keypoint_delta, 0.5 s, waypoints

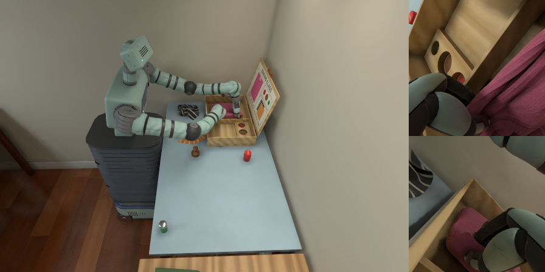R 93 998 1230, 1 96 29, 6 -29 96, 3, tips 13 34 103, 18 48 104, 4 50 105. L 236 997 1234, 20 91 36, -15 -33 93, 3, tips 14 -34 103, 17 -50 105, 4 -50 105. Base. Camera 1042, 1 70 72, 100 -2 0

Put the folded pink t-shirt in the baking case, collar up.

R501500499499504487500496511t500490502i500505501m500503501 L500499500497496511501504489t499509501i501497500m500497500 B500500500
